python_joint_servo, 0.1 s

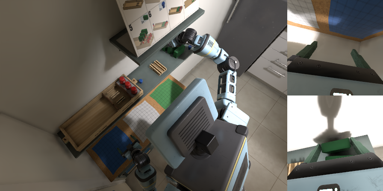R joints 138 76 -82 89 -105 75 26, 593 -558 1127, 69 -16 -71, -22 -98 0, 94. L joints 39 16 -27 135 0 -83 23, 501 140 856, 80 -17 -57, 20 98 -1, 110. Torso joints 369. Base. Camera 253 212 1978, 27 -35 -90, -84 -54 -4
right.servo_j([2.410, 1.319, -1.433, 1.554, -1.840, 1.309, 0.445])
right.gripper.move(0.094)
left.servo_j([0.678, 0.283, -0.463, 2.355, 0.004, -1.448, 0.401])
left.gripper.move(0.110)
torso.move(0.369)
base.move(0.000, 0.000, 0.000)

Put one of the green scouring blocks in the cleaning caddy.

right.gripper.move(0.091)
